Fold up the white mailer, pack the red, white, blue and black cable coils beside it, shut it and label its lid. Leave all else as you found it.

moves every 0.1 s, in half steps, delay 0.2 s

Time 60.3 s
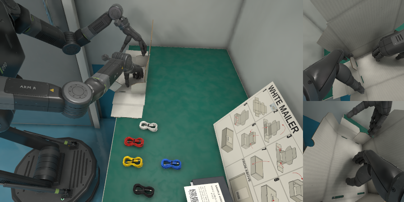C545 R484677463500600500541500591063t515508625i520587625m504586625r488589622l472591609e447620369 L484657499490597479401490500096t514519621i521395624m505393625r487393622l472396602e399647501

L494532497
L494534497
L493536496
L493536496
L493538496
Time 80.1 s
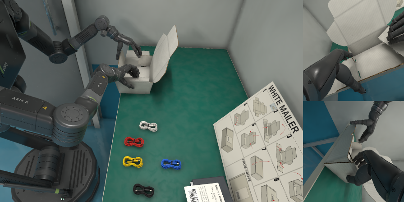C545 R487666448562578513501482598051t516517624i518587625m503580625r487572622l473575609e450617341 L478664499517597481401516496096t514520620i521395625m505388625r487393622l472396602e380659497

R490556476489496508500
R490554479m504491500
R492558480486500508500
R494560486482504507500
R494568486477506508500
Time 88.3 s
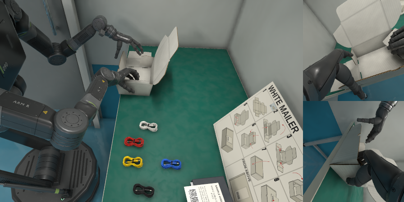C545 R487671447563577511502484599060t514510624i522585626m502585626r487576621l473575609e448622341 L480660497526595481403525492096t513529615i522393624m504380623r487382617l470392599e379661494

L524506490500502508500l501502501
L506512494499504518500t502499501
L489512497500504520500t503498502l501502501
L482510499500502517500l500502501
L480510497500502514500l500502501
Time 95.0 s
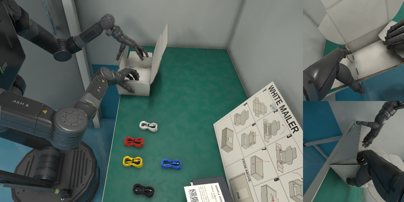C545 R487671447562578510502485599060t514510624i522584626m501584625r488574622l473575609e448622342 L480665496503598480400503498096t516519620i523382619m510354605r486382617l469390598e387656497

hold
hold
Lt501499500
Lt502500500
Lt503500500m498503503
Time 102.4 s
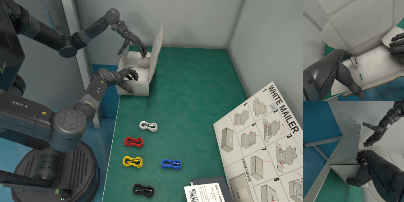C545 R486671447562578512502484599059t513510624i523584626m502584625r488575622l473575609e448622341 L484659496498598480400497498096t514530614i521394624m507389622r487393621l472396602e395651499

hold
L490536496499500513500
L484540496497500508500
Rt500519498i498487499r501497499 L483542494499500504500
L484544493499498501500
L487544493499498501500
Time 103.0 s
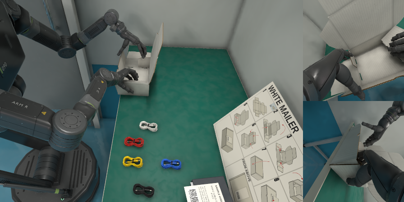C545 R486671447562578512502484599059t513510624i523584626m502584625r488575622l473575609e448622341 L483660496501598480400500498096t514530614i521394624m507387621r487393621l472396602e393652499

L489544494499498501500
L490544493499498501500
L490544493499498501500
L493540493499498507500
hold
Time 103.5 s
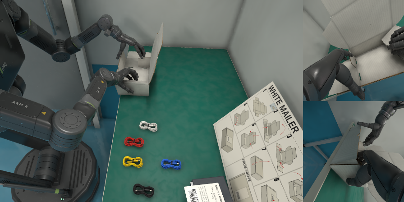C545 R486671447562578512502484599060t514510624i522584626m502584625r489575622l473575609e448622341 L482663496515597480401514495096t514530614i521394624m507381620r487393621l472396602e384658497

hold
L499530496497502517500
hold
hold
Lt500497502
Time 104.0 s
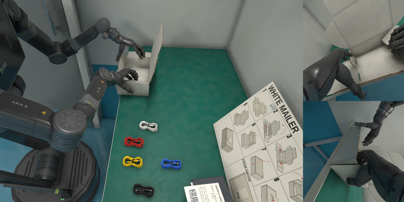C545 R486671447562578512502484599060t514510624i522584626m501584625r489575622l473575609e448622341 L481664495520596481402519494096t514530614i521394624m507379620r487393621l472396602e381659495

Lt501487507
Lt502479509
Lt502474509
Lt502470507
Lt502468505
hold
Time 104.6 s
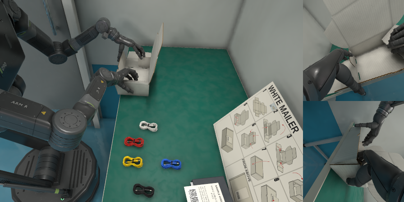C545 R486671447562578511502484599059t514509624i522584626m501584625r489574621l473575609e448622341 L481665495519596481402518495096t514519620i521394624m507376619r487393621l472396602e381659495

hold
Lt502482502
hold
hold
Rt499515499i499490499m501494499r500499500
Rt500505500i500497500m500498500r500499500
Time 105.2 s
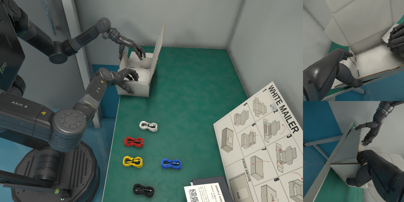C545 R486671446562577511503484599059t514509624i522584626m501583625r489573621l473575609e448622341 L481665495517596480401516495096t515502624i521394624m507373618r487393621l472396602e381659496

R499498504t500499500i500501500m500501500r500501500l500501500
Rm500502500r500502500l500502500
Rt499500500i500502500m500503500r500503500l500503500
Rt499500500i500502500m500503500r500504500l500503500
Rt500499500i501503500m500504500r500504500l500503500 L497496497
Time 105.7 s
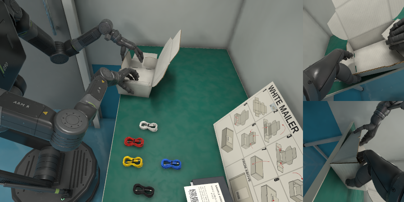C545 R486671447562578511502484599065t514505624i521586626m501584625r489574621l473576609e448622341 L481669495512597480401512495079t515488626i521394624m504393625r487393621l472396602e382659496

R499498499500500500500t500499500i501503500
L499498499
Rl500501500
hold
Ri501499500
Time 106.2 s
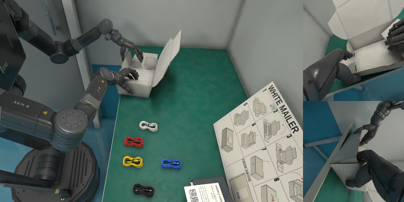C545 R486671447562578511502484599071t514503624i522591625m501588625r489578621l473579609e448622341 L481668495512597480401511495077t516486626i521394624m504393625r487393621l472396602e382659496

Lt499513499
Ri501498500 Lt497520499
Lt497525497
Rt499501500i500498501 Lt497525494
Lt498524490
Lt499519491
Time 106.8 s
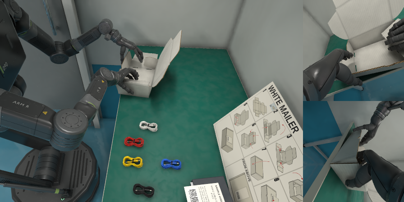C545 R486671447562578512502484599071t514503624i523590625m501588625r489578621l473580609e448622341 L481668495512597480401511495096t514505625i521394624m504393625r487393621l472396602e382659496

Rt501505500i499499499m503499500r499507500l500507500
Rt502510501i498497500m503498500r499506500
Rt502515500i499494500m503496500 Lt500501499
Rt501512500i499495500m501497500
Rt500508500i500496500r500499500l500499500
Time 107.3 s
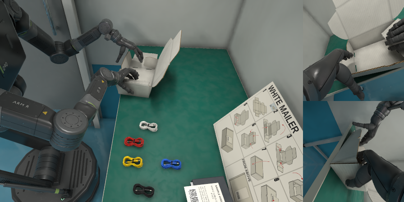C545 R486671447562578511502484599069t514505624i522590625m503588625r488583621l473586609e448622341 L481668495512597480401511495096t512530615i521394624m504393625r487393621l472396602e382659496

Rt500504500i500498500
Rt500503500i501499500
Rt500501500i501500500m500498500 L499496499
L497476497
Rt500501500 L496452499
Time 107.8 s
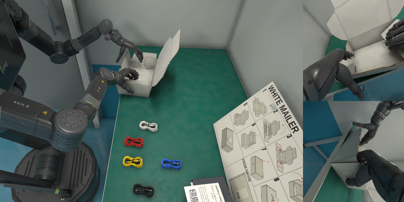C545 R486671447562578511502484599066t515508624i521589625m504588625r488583621l473586609e448622341 L481669495512597480401511495096t512530614i521394624m504393625r487393621l472396602e382659496

Rm500499500 L496434499
Rt500501500 L496430499
Ri499500500 L504440499500504503500
L518454499501506507500
L537470497500510511500
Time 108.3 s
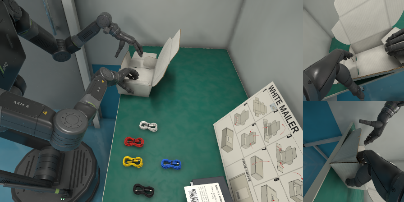C545 R486671447562578512502484599067t515506624i522589625m504588625r488583621l473586609e448622341 L480658495512597480401511495096t512530614i521394624m504393625r487393621l472396602e386656498

L547482496500514514500
Rt500501500 L552486496500516517500
L552486496501516516500
L537488497501510510500
hold
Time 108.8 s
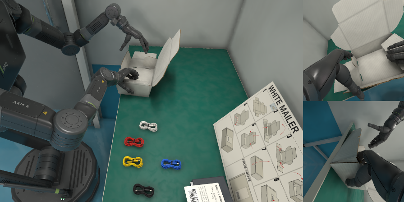C545 R486671447562578512502484599068t515506624i521589625m504588625r488583621l473586609e448622341 L489652495500598479400501504096t512530614i521394624m504393625r487393621l472396602e400647501

hold
L497498497500500500500
L499498499
hold
hold
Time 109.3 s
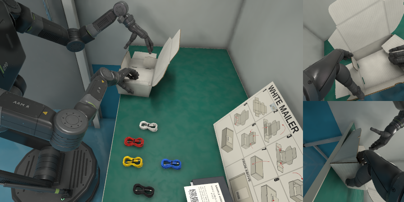C545 R486671447562578512502484599068t515506624i521589625m504588625r488583621l473586609e448622341 L493650495495598480400497509096t512530614i521394624m504393625r487393621l472396602e406642501

L507512499500498500500
L514526497500496503500
L514534497500498506500
L508528497
L499522499501500504500
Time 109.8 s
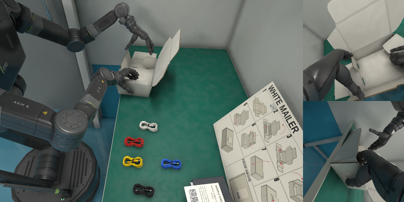C545 R486671447562578512502484599068t515506624i521589625m504588625r488583621l473586609e448622341 L495653495494598479400496508096t512530614i521394624m504393625r487393621l472396602e406642500

L492518500501500504500
L486520500
L483524500500502506500
L482528499
L482530499500500508500
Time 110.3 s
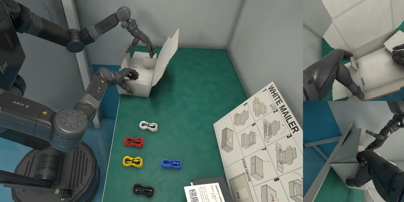C545 R486671447562578512502484599068t515506624i521590625m504588625r488583621l473586609e448622341 L495657495493598480400494507096t512530614i521394624m505393624r487393621l472396602e406643500

L482532499
L482532499500500511500
L480536497
L480538497500502514500
L484538499
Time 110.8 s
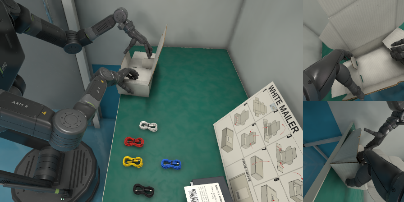C545 R486671447562578512502484599068t515506624i521590625m504588625r488583621l473586609e448622341 L492659496494598480400496507096t512530614i521394624m506394623r487393621l472396602e402645500

hold
L492534497
hold
hold
L490538496499500513500
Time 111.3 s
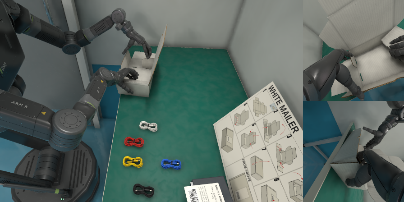C545 R486671447562577512502484599068t515506624i521590625m504588625r488583621l473586609e448622341 L490659496496598480400497508096t512530614i521394624m507388621r487393621l472396602e400647501

L484544496499500507500
L483548494499498501500
L484550496499498499500
L486552494497496497500
L489552494497498500500
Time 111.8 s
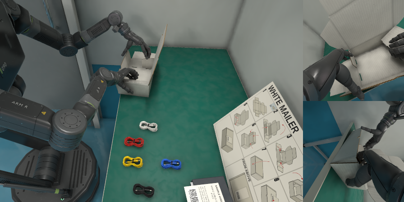C545 R486671447562578512502484599068t515506624i520590625m504588625r488583621l473586609e448622341 L489661496504598480400505506096t512530614i521394624m507384621r487393621l472396602e396650500

L492546494499498507500
hold
L497536494t494499500
L497536494499502518500
Lt494498500
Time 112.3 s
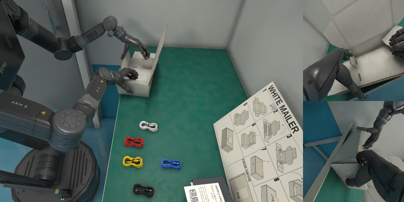C545 R485671447562577512502484599068t515506624i520590625m504588625r488583621l473586609e448622341 L488664496515597479401516504096t512530614i521394624m507380620r487393621l472396602e388655498

Lt492497500
Lt499497501
Lt503495503
hold
hold
hold
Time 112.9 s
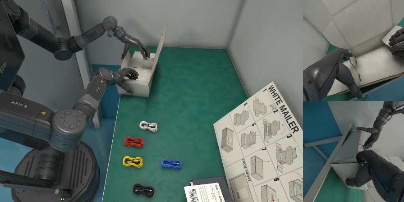C545 R485671447562577512502484599068t515507624i520590625m504588625r488583621l473586609e448622341 L488664496515597479401516504096t507526616i521394624m507379620r487393621l472396602e388655498

hold
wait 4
R508492497507510516500t500503500i500498500m500498500
R511484494514520531500t501514500i500493501m500495500
R516480493517528540500t502525497i500486500m500492499
R514480492518528541500t503531495i499481500m500490499
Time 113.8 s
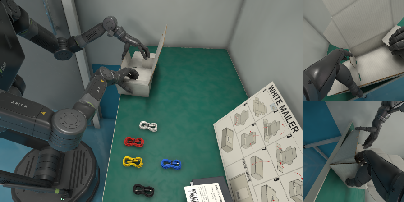C545 R485670447558581511507481598067t515507624i521590625m504588625r488583621l473586609e448622341 L488664496515597479401516504096t509524617i521394624m507379620r487393621l472396602e388655498

R510476493525526534500t503524496i499484499m500494499
R504476493534526525500t502519497m500494500r500495500l500494500
R500474494540526517500t502512498i500493499m500496500r500494500
R497472494544526513500t502506499i500499499m500499500
R499472493544526510500t503502500i500503500m500501500
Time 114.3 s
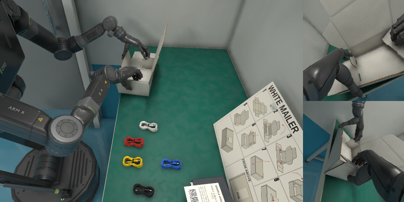C545 R486665444537591519535467588044t514519624i520578625m504578625r488581621l473582609e446625338 L488664496515597479401516504096t508524617i521394624m507379620r487393621l472396602e388655498

R497476492541526510500t503500500i500505500m500502500
R500486494528518506500t503499500
Rt503499500m500501500
Rt501502500i500499500m500498500r500499500l499499500
Rt500502500r500497500l499496500
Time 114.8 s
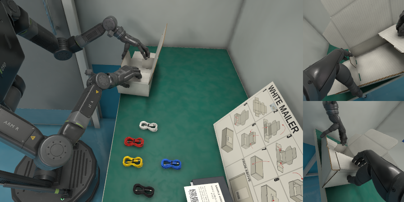C545 R485660443536585539553447567049t515516624i521581625m504579625r488577621l473580609e436640332 L488664496515597479401516504096t508524617i521394624m507379620r487393621l472396602e388655499

hold
Rt501502500
L500532494499502521500
L501530496499502524500
L501528496499502527500
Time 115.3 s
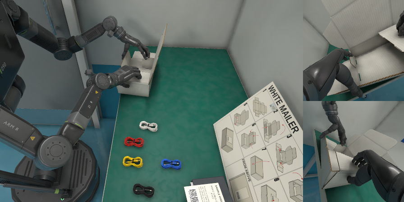C545 R485660443536584539552446566049t514515624i521580625m504578625r488575621l472576609e435641333 L488664496515597479401516504096t508524617i521394624m507379620r487393621l472396602e388655498

Rt502502500 L501526496500504528500t500499501
Lt500498501
Lt500497502
Rt501502500
hold
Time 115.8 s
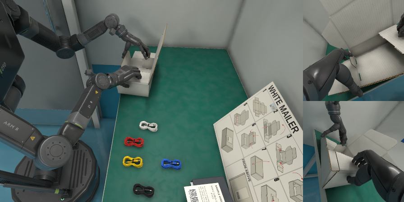C545 R485660443536584539552446566049t515515624i521580625m504578625r488575621l472576609e435641333 L488663496510597480401511505096t509524617i521394624m507381620r487393621l472396602e391653500

Lt500498501
Lt501494502
Lt502483506
Lt503481507
hold
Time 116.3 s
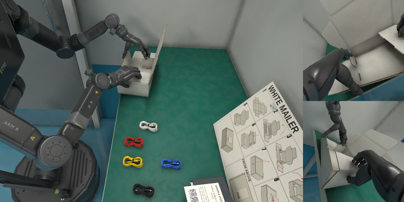C545 R485660443536584539552446566049t515515624i521580625m504577625r488575621l472576609e435641333 L488663496509597480401510505096t509520619i521394624m507380620r487393621l472396602e392653500

hold
hold
hold
hold
hold
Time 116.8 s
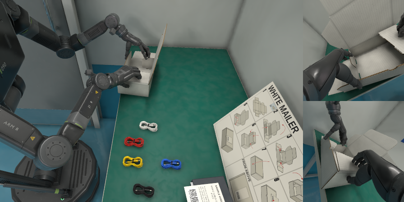C545 R485660443536584539552446566049t515515624i521580625m504577625r488575621l472576609e435641333 L488662496509598480401510505096t511507624i521394624m507380620r487393621l472396602e392653500

hold
R501502501t501509499i500497500m500498500
R500504503499500501500
R501510507487494499500r500499500e521476504
R504518510475484497500i500498500m500497500r500498500l500498500
R508522511465476496500t502507500i500498500
R510528510459474493500
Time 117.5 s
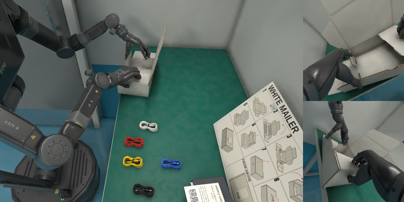C545 R485661444536586536550449570044t514518624i521577625m504576625r488574621l472576609e436639333 L488662496509598480401510505096t511506624i521394624m507380620r487393621l472396602e392653500

R508534508456478490500
R508538506453482487500
R507540504453486484500m500498500
R506538503455488480500t502506499i500497500m500496500r500498500l500498500 L499534496499500518500
R506536500458490480500t502507499i500496500
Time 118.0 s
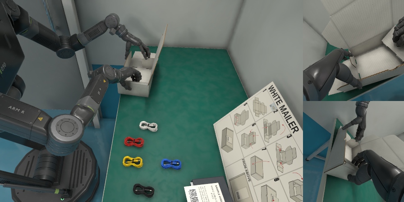C545 R486667444539591512533474591039t514521624i520576625m504575625r488573621l472574609e447624338 L488662496509598480401510505096t511507624i521394624m507380620r487393621l472396602e392653500

R506530500467490482500t501507499i500494500m500496500r500497500l500497500
R504520496483490486500t501508499i500495500m501496500r500497500
R503510494496490490500t501509498i500495499m501496499l500498500
R503504492504492493500t501510498i500494499r499497500l500497500
R501502490507492493500t501510498i500493499m500496499
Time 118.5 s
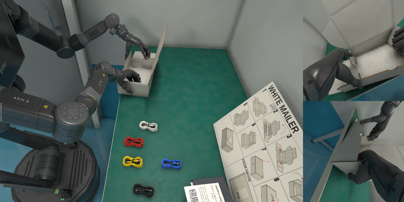C545 R486673443553585493522495597029t515526624i520571625m504570625r488569621l472571609e449620346 L488662496509597480401510505096t511507624i521394624m507380620r487393621l472396602e392653500

R501502490508492492500t501510498i500493499
R501502493508492492500t500510498i500493498m500496499r500498500l500498500
R503502494507492493500t500510497i500493498m500495499r500497500l500497500
R503500494506492494500t500510497i500493498m500495499
Rt501510497i500492498m500495499
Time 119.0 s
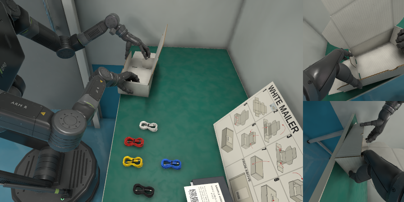C545 R486673441559581501515488598017t515534622i520566624m504566624r487566621l472568609e448623341 L488662496509598480401510505096t511507624i521394624m507380620r487393621l472396602e392653500

Rt501511497i500491498m500494499r500498500l500498500
Rt501511497i500491498m500494498r501497499
Rt501513496i500490497m500493498r501497499l500498500
Rt501515496i500489497m500493498r501497499l500498500
Rt501516495m500492498
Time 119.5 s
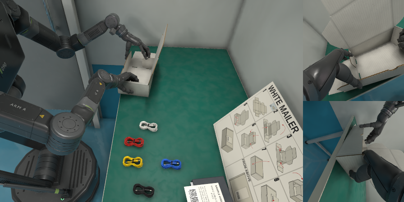C545 R486673441560580504512486598013t515536622i521564624m504564624r487563621l472565609e447623338 L488662496509598480401510505096t511507624i521394624m507380620r487393621l472396602e392653500

Rt501517494i499488496m500492497r500497499
Rt502519493i499487496m500491497l500498500
Rt502520492i499487495m500491496r500497499
Rt502521491i500486495m501490496
R506500500t502523491i500486495m501490496r500496499l501498500
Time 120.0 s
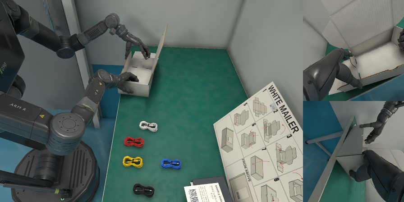C545 R486673441560580504512486598011t515537623i521562624m504562625r488563621l472562609e447623338 L488662496509598480401510505096t511507624i521394624m507380620r487393621l472396602e392653500

hold
Rt503524490i499485495m500490496
Rt503525488i499485494l500498499
Rt503526488m500489495r501496499
R504502501t503527487i498484493
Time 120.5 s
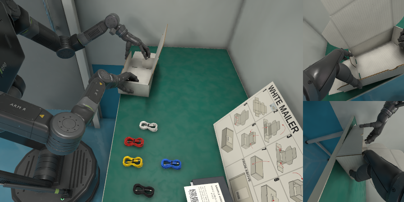C545 R486673441560580504512486598009t515537623i522561625m504561625r487562621l473562609e447623338 L488662496509598480401510505096t511507624i521394624m507379620r487393621l472396602e392653500

R504510501499504501500e501500507
R504520501496506501500t504529486i499484493m501489495r500495498l501498500e500502514
R506528503493508501500
R506536503492508503500t505530485i500483493m501489495
R506546503490508504500t506532483i499485494m500491496r500497499
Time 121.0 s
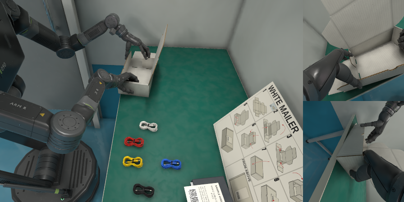C545 R486674441560580501514488598008t514537623i521560624m504560624r488561621l472561609e448623340 L488662496509598480401510505096t511506624i521394624m507379620r487393621l472396602e392653500

R507554504489508506500
hold
R508548503t508531484
Ri500489496m500494498
R507546501496500501500
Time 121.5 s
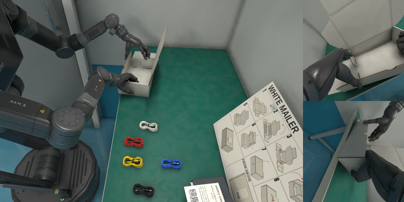C545 R486675441559580494519494598003t510538621i520556622m504557623r487560620l473561609e448623344 L488662495509598480401510505096t510506624i521394624m507379620r487393621l472396602e392652499

hold
Rt509526489i500493497m501496499l500499500
Rt508520492i500496498m501498499r500499500
Rt508517494i500498499m500499500r500500501
R510548501t508514496i500499500
R508550500t508513496i500501500m500500501
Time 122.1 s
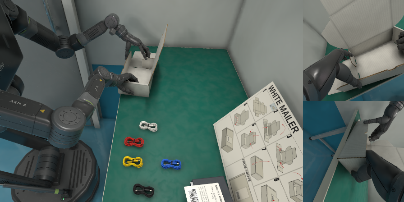C545 R486676441558581493520494598004t509537622i520555622m505557623r487559620l473560609e448623344 L488662495509598480401510505096t511506625i521394624m507379620r487393621l472396602e392652499

R508552500t507513497i501502501r500499500
R508552497t507513497m500501501
Rt507513497m500501500
R506542494494500494500t507513496i500501500
R506522494489504494500
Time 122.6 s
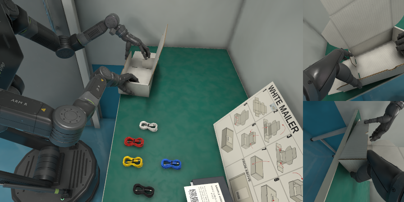C545 R486677442556583494520494598009t509533623i521557623m504557624r487559621l473560609e448623345 L488663495509598480401510505096t511506625i521394624m507379620r487393621l472396602e392652499

R507506496489506494500t507512497
R507496499489504494500t507512497i500499500m500499500
R504490501
R501492501496500496500t503510497r500499500
Rt501509497i500499500m500498499
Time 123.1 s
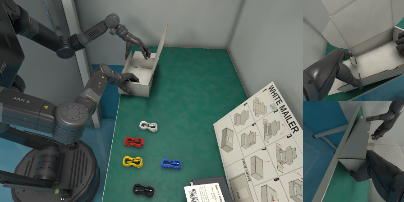C545 R487676441556582486523501597007t513536623i521558623m504559624r487559621l473560609e449622347 L488663496509597480401510505096t512507624i521394624m507380620r487393621l472396602e392653500

R501498501t500509497r500498499
Rr501497499
R503500500501500499500t500512496i500497499m500497499
R501498499508496497500t502523490i500491497m500494497r501496499l500499500
R500496497516490496500t504534483i499486494m500490496r500495498l500498500
R501494496520486494500t504534482r500494498
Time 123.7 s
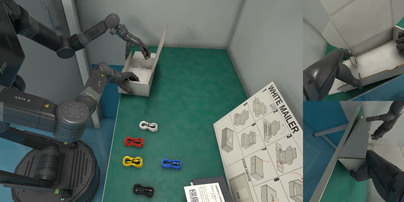C545 R487675441557581485523502597006t513537623i521557623m504558624r488559621l473560609e449621348 L488662496509597480401510505096t511507624i521394624m507379620r487393621l472396602e392653500

R500494494520484494500t503535482l501497499
R500492494518486493500t503536481i500487494m501490495
R500492494516488493500i500487495
R497494497513490493500t503537480m501492496
Ri499489495
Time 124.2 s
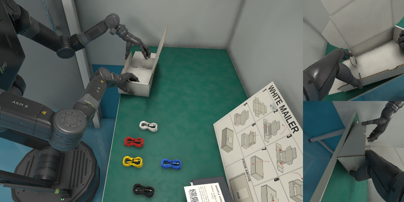C545 R487675441558582499516490598004t513536624i520555623m504556624r488558621l473559609e448623341 L488663496509597479401510505096t512507624i521394624m507379619r487393621l472396602e392653500

R499500499504494493500
R501504499503496494500t502538479e499506496
R500512500500498494500l500498500
R501520501497502494500
R501528501496502496500t501537480r501495498
